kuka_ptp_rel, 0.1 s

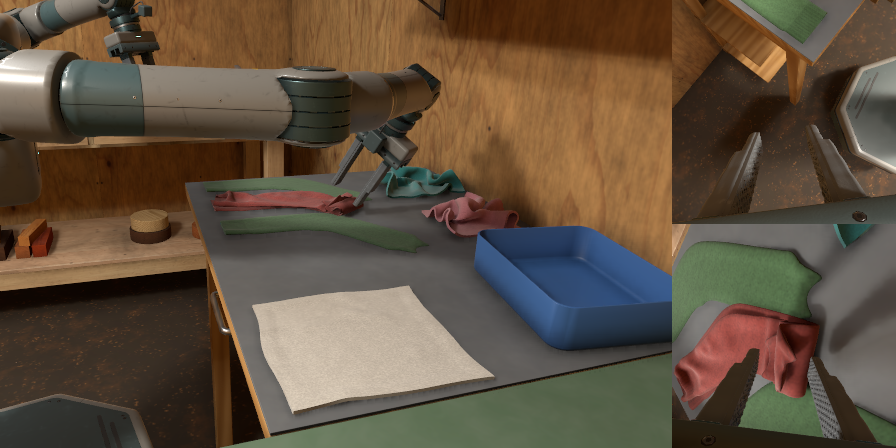R joints 90 34 -91 67 -58 85 5, 688 -169 849, -23 47 -85, 37 -76 -53, 54. L joints 111 81 -87 134 109 -85 1, 422 335 971, 19 -28 -94, -82 -57 0, 48. Torso joints 567. Base. Camera 76 -1135 1203, 48 80 -35, 86 -51 3

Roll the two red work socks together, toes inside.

R: PTP_REL {A1 -0.79, A2 -0.16, A3 0.46, A4 -2.01, A5 1.02, A6 0.90, A7 -1.66}
